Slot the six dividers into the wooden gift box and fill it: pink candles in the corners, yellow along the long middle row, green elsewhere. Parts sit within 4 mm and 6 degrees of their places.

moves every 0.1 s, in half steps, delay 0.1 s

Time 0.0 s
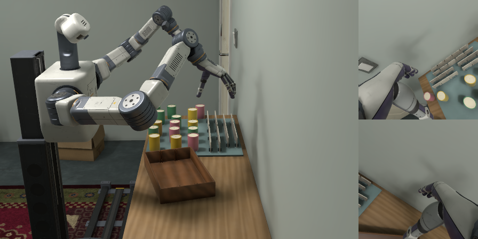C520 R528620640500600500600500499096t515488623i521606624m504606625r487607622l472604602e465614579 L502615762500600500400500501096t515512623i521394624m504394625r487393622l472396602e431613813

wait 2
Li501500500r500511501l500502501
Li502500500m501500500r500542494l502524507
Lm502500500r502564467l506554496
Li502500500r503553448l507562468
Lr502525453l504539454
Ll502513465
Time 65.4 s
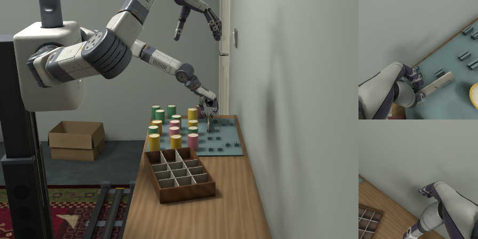C520 R510558586500600500600500507096t515488623i521606624m504606625r487607622l472604602e454557523 L526680751500600500400500501012t515466625i524439626m506440626r490460566l479461559e430596769

L500520500t500494500i500506500m500506500
Lt500494500i500506500m500506500
Lt500495499i500506499m500506499
Lt500494498i499502499m500503498r500500499
Lt501489496i499503498m500504497r500500497l500499498
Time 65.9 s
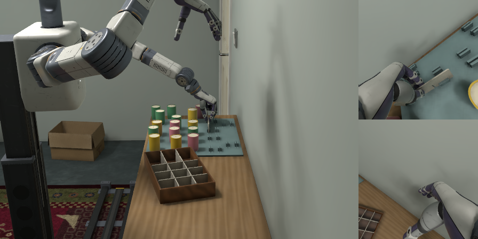C520 R510558586500600500600500507096t515488623i521606624m504606625r487607622l472604602e454557523 L526683751500600500400500501000t515461625i524446626m507446626r490460566l479461559e430597769

Lt502484494i498504497m499505496l501500497
L500492500t502486495i499506498r500500497
L500482500m499507497r500500497l501500497
L500464500r500500497
L500452500r500500497l500500498
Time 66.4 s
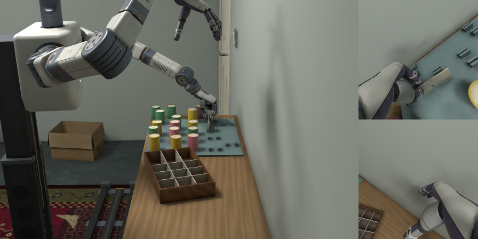C520 R510558586500600500600500507096t515488623i521606624m504606625r487607622l472604602e454557523 L526681751500600500400500501000t515459624i524446626m506446625r490460562l479461556e429596769

L500446500t501487495r500500497l500500498
L500448498
L500464500
L500484500500502502500i498507497r500499498l500499498
L500498500
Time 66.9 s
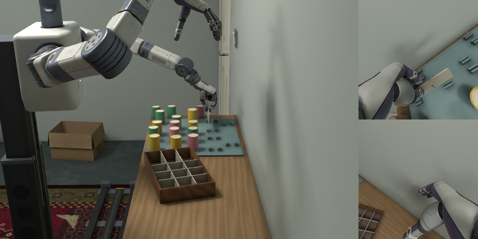C520 R510558586500600500600500507096t515488623i521606624m504606625r487607622l472604602e454557523 L526670751500600500400500501000t515459624i524446626m506446626r490460559l479461553e427592771

hold
hold
L500484500i499506498r499499499l500499499
L497466493498502500500e491482507
L489446470498510498500e488472510
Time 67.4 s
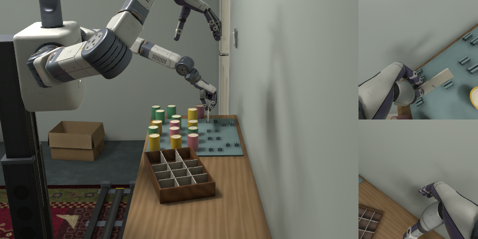C520 R510558586500600500600500507096t515488623i521606624m504606625r487607622l472604602e454557523 L526669751500600500400500501000t515459624i524446625m506446626r490459557l478459551e427591771

L475442439500522498500r500498499l500499500
L466456407500532498500
L461480392500538500500
L456498384498540500500
L456502382498542500500
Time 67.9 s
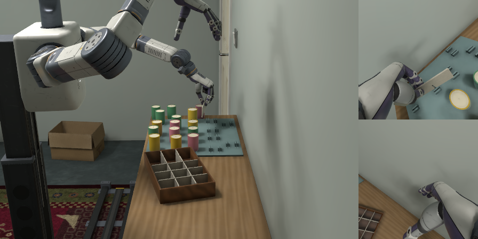C520 R510558586500600500600500507096t515488623i521606624m504606625r487607622l472604602e454557524 L520659734501600500403501522000t515459624i524446625m506446626r490457556l478458551e424588773

L456500382498542500500
L456498382498542500500e522500489
L454500381498542500500
L456500382498540500500
L456502382498540500500
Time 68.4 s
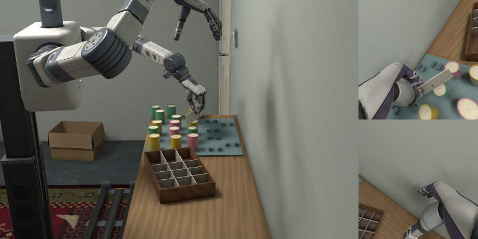C520 R510558586500600500600500507096t515488623i521606624m504606625r487607622l472604602e454557523 L509659706502600499415502553000t515459624i524446625m506446626r490457556l478458551e429589771

L458500382498542498500
L456500384498542498500e547504471
L456500382498542500500
L456500384498540500500
L456500384498540500500
